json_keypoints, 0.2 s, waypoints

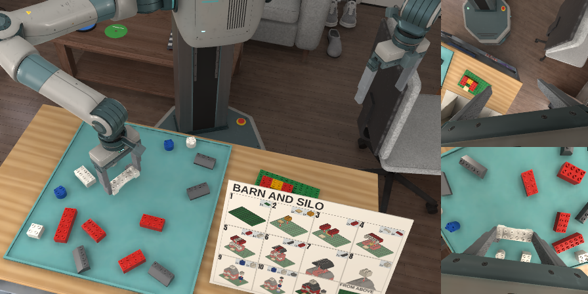R 525 -392 66, 0 0 -100, 55 -83 0, 95. L 548 329 288, 0 0 -100, -15 99 0, 128. Base. Camera 1213 -349 1064, -58 20 -79, 26 96 6
{"right": {"points": [524.5, -392.1, 186.4, 493.0, -344.3, 66.4, 556.4, -439.8, 66.5]}, "left": {"points": [548.4, 328.3, 408.3, 537.2, 402.0, 288.6, 559.6, 255.7, 288.0]}, "base": [0.0, 0.0, 0.000]}

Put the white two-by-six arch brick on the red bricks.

{"right": {"points": [525.5, -331.6, 208.4, 503.3, -284.1, 88.4, 547.7, -378.9, 88.4]}, "left": {"points": [548.6, 328.8, 408.1, 537.5, 402.3, 288.3, 559.8, 256.0, 287.9]}}
